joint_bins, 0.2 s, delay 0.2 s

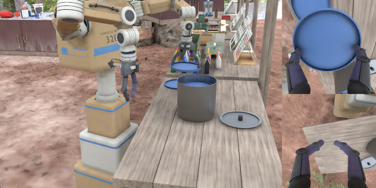R joints 123 45 -122 119 -73 16 65, 345 -314 251, 0 0 -100, -8 100 0, 27, tips 0 -22 146, 0 21 146. L joints 107 66 -115 121 -78 1 -28, 298 400 177, -2 0 -100, 99 15 -2, 126, tips 0 75 144, 0 -83 141. Torso joints 585. Base. Camera 979 -1339 722, -46 81 -36, 87 48 -3

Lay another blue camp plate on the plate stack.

128 128 128 128 128 128 128 54 128 128 128 128 128 128 138 97 124 115 137 143 152 255 128 128 128 128 128 128 129 128 128 128
